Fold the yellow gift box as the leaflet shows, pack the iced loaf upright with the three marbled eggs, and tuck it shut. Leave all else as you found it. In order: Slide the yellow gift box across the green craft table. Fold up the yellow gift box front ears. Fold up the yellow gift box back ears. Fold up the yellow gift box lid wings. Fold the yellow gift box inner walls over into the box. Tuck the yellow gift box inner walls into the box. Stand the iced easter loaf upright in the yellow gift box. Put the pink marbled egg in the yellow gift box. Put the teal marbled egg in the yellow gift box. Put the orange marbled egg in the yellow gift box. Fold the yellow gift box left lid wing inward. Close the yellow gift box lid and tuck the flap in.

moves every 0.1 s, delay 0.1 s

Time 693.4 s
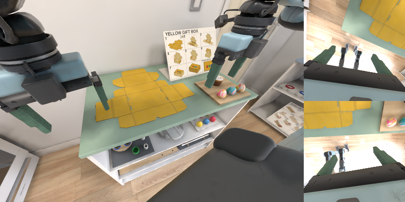C544 R555546320501600500585500552110e624511293 L458549285500600499586501552110e401506234 E469544

hold
R500497500 L500497500e499506504
R500490499e500488497 L500490499e498513509
R500481499e500480495 L500482499e500513512
R500476500501500500500e500476495 L500476500e503508511
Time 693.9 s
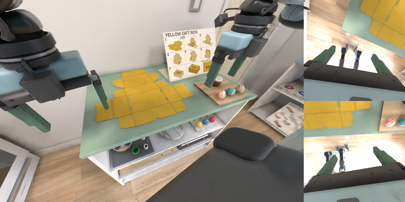C544 R554545320501600500585500552110e623510293 L458548285500600499586501552110e400513238 E469544

R500478500e500476496 L500477500e504501508
R500481500e500477497 L500481500e504498506
R500482501e500477497 L500483501e504498505
R500486501499500500500e500479498 L500487501e503499505
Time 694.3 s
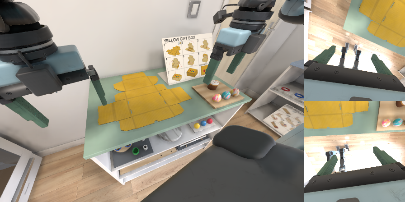C544 R553544322501600501585499552110e622508293 L457547287500600499586500551110e400522243 E469544

Re500488500 L499496500e502504504
Le500506502
hold
hold
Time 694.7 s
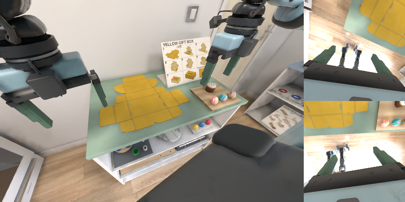C544 R553547323501600500585500552110e621509294 L456550288500600499586500551110e400527245 E469544

R500499500
hold
B505496495
B513488487
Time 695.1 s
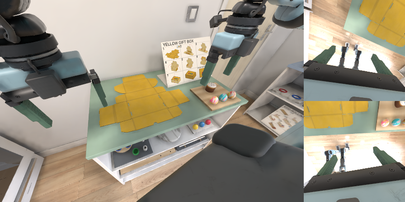C544 R553546323501600500585499552110e621509295 L456549288500600499586500551110e400527246 E469544

B522480479
B529474472
B534469467
B534468466
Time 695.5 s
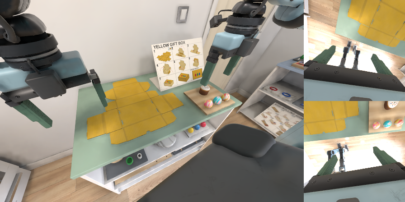C544 R553547323501600500585499552110e621509294 L456549288500600499586500551110e400527245 E469544

B533469467
B529474471
B523479477
B515487486
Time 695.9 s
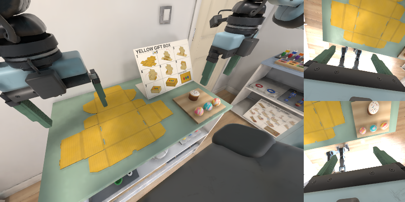C544 R553547323501600499585500552110e621508293 L456549288500600499586501551110e400527244 E469544

B506495494
hold
hold
hold
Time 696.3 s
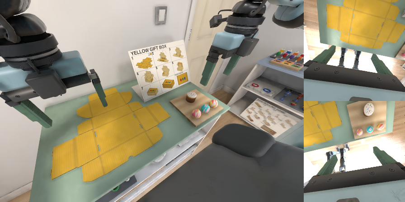C544 R553547323501600500585500552110e621509295 L456549288500600499586500551110e400527246 E469544

hold
hold
hold
hold
E508503
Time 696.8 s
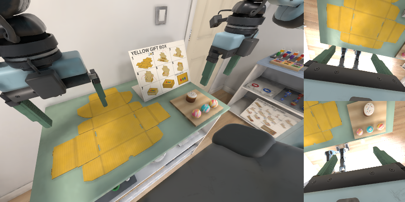C544 R553547323501600500585500552110e621509294 L456549288500600499586500551110e400527245 E469544

E531510
E557518
E572522
E565520
